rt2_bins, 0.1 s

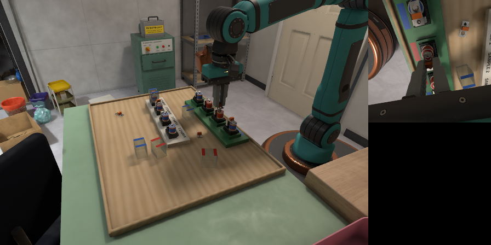R 636 216 934, 0 0 -100, 96 29 0, 12. Camera 816 833 1263, -9 -84 -54, -99 11 0

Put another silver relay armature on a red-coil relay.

0 128 128 126 128 128 128 237
